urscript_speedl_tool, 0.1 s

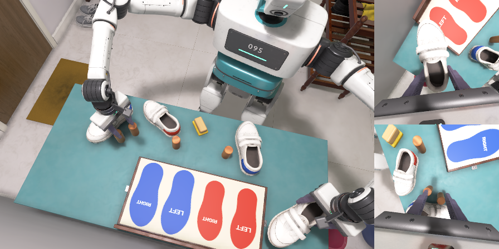R -210 835 354, 10 100 -2, -59 4 -81, 57. L 415 789 55, 1 100 2, -53 -1 85, 68. Base. Camera 961, 3 91 41, 100 -3 0

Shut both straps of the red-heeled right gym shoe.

speedl(in_tool([-0.085, 0.057, 0.028, -0.10, -0.19, 0.17]), a=5) # right
rq_move(141) # right
speedl(in_tool([0.001, -0.071, 0.214, 0.01, 0.03, -0.64]), a=5) # left
rq_move(138) # left
set_base([0.000, 0.000, 0.00])
